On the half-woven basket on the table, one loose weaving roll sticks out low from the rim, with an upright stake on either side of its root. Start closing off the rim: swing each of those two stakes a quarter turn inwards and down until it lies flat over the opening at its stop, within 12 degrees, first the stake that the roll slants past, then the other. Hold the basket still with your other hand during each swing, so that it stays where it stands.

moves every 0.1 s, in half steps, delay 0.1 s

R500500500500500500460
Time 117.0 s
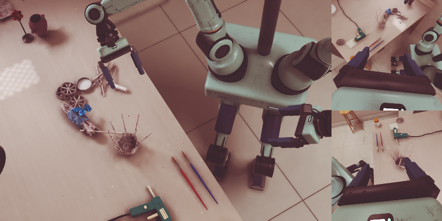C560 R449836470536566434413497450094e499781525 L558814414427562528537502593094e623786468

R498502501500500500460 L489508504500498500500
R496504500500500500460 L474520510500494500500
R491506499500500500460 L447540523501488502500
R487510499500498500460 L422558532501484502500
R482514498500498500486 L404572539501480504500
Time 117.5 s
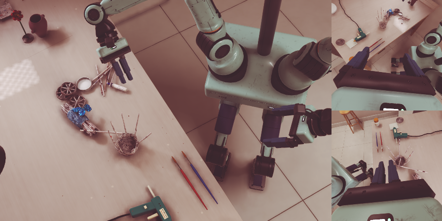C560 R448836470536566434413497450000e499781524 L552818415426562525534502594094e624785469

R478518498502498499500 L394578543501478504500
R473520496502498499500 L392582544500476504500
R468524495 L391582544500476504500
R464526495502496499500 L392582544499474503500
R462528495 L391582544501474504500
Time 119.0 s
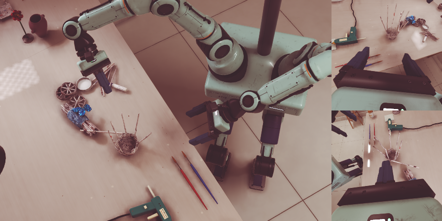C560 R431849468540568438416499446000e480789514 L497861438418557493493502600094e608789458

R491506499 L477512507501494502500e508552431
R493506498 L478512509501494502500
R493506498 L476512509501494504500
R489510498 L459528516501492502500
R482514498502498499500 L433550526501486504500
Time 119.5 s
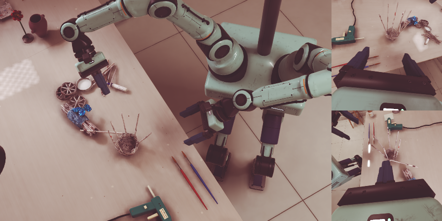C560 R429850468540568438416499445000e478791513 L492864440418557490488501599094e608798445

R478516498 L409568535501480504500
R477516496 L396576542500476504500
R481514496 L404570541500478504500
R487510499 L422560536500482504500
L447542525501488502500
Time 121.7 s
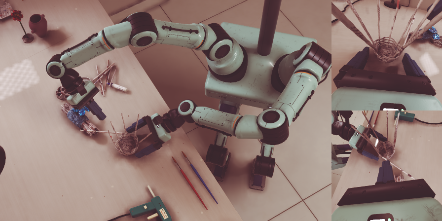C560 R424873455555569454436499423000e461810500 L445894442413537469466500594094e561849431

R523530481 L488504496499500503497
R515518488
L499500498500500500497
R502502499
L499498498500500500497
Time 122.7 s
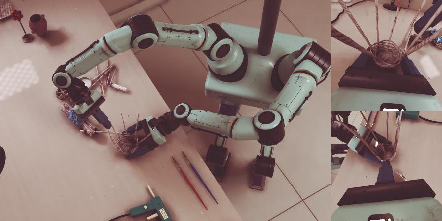C560 R428879451556569454437499422000e461810498 L442895441412535468466500594080e559851432

R523498482
R535500474496500500500
R542502469495500498500
R544504468494498496500
R544502468496498495500
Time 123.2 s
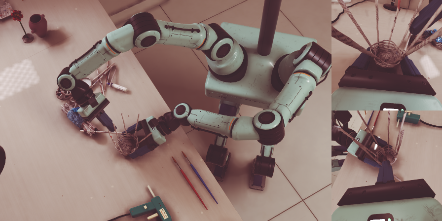C560 R433879448556568453437498422000e464807498 L442895441412535468466500594080e559851432

R544502468496498495500
R544504468496498495500
R540512472496498495500
R534520476495498493500
R523530482495498493500
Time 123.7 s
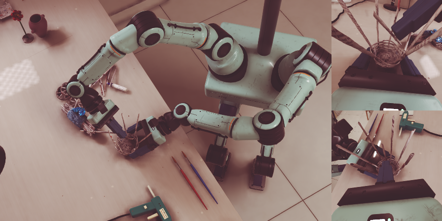C560 R442880441559565452438498421000e466805497 L442895441412535468466500594080e559851432

R513532491496498495500
R505524496
R502514499
hold
hold
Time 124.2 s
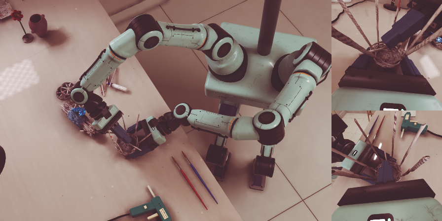C560 R445884439562561451439497421000e465807496 L442895441412535468466500594080e559851432

R490492508
R480476516
R470466529500512500500
R466464534500524500500
R471476537502536499500
R474490533502544499500
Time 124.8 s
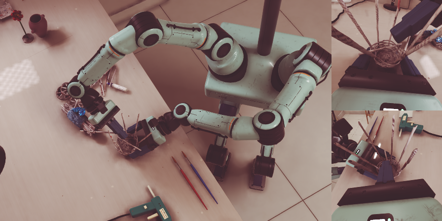C560 R441880443559561448435498424000e465805498 L442895441412535468466500594080e559851432

R478500532502548499500
R480504531502548499500
R482504532502548499500
R485504534503548501500
R495502536503548501500
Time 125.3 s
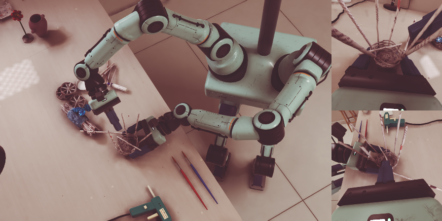C560 R437879449540562432414499448000e471798505 L442895441412535468466500594080e559851432

R508500533503546501500
R525500527502538499500
R537498513502528499500
R532500490
R522500468500504500500
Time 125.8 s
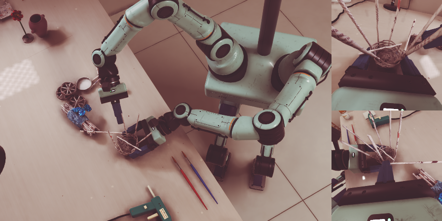C560 R439879455518563424403499476000e480790513 L442895441412535468466500594080e559851432

R510500453500498500500
R506498448499494498500
R505498447499494498500
R508500448499492498500
R508504448
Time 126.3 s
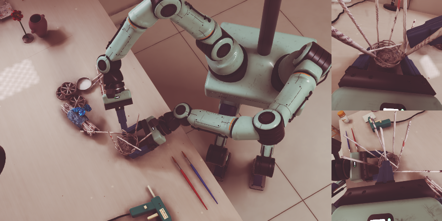C560 R442879447518563424403500476000e480790512 L442895441412535468466500594080e559851433

R507510452500492500500
R505520464500494500500
R503526475500492500500
R501522487
hold
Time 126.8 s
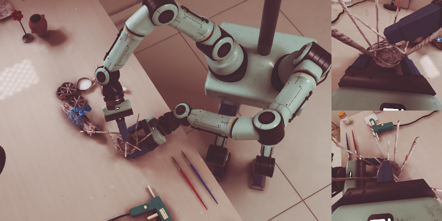C560 R443882438522563425404500471000e477793507 L442895441412535468466500594080e559851432

hold
hold
R500506500
hold
R500508500
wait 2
R497490510
R493470522 L500500500500500500514
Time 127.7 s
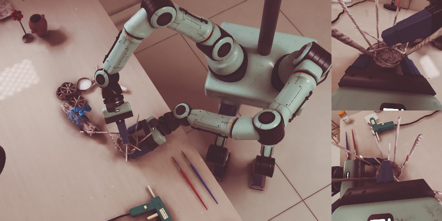C560 R443883438523562425405500470000e476793506 L442895441412535468466500594080e559851433

R485440544500500500500
R479416564 L503500501
R476400576 L515496505499500498500
R474396583 L532492511500500496500
R474394583 L557484519504502488500
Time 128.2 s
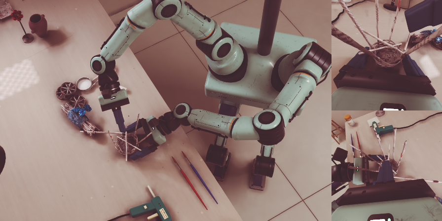C560 R440871446523562425405500470000e481789512 L442895441412535468466500594094e560851432

R476398582500500500540 L574476525508502482500
R480412570500500500540 L589466526508504477500
R485434555500500500540 L597460525507508478500
R491460531499500498540 L601452523505512481500
R495482515499500498540 L600450520504514483500
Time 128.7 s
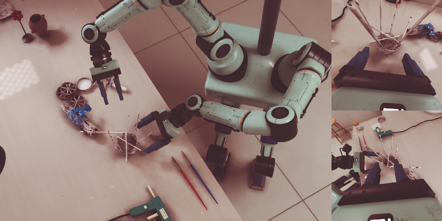C560 R435852462523562425404500471040e489784519 L457890445416546472468500595094e569838429

R499494503499500498526 L585456514504514488500
R500498500500500500500 L564466512503510490500
L537480507
R500500500 L517490504
L504498500501502497500
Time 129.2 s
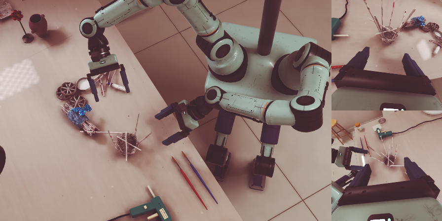C560 R435849464523562425404500471094e489784520 L473882448418553479476500597094e583823429

hold
hold
hold
hold
hold
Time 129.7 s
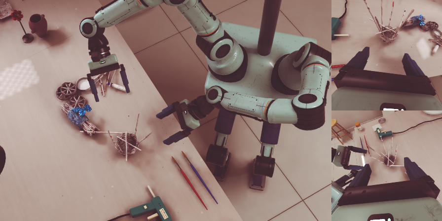C560 R435849464523562425404500471094e489784520 L473881449418554480477500597094e584822430

hold
hold
hold
hold
hold
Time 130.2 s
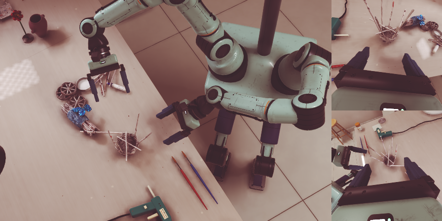C560 R435849464523562425404500471094e489784520 L473881449418554480477500597094e584822430

done
